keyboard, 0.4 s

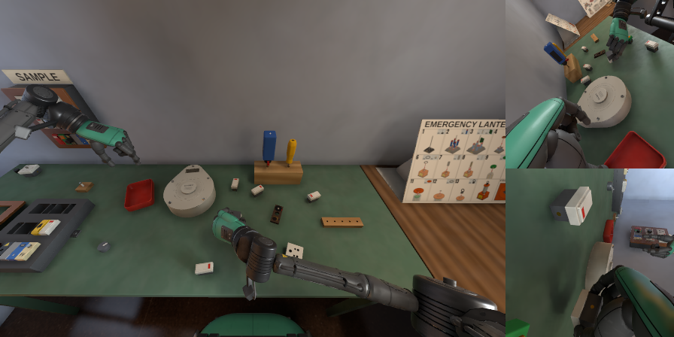R -64 490 273, 12 61 78, -99 1 15, 26, tips 15 18 124, 15 73 125, 6 45 62, -10 42 56, -22 41 51. L -411 362 400, 1 100 -1, -100 1 -9, 43, tips 15 -7 125, 15 -87 126, 6 -44 74, -10 -40 66, -22 -39 59. Base. Head 0 38. Camera 537, 0 70 72, 100 0 0

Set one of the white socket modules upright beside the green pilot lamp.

R> r23 x15 L> x1
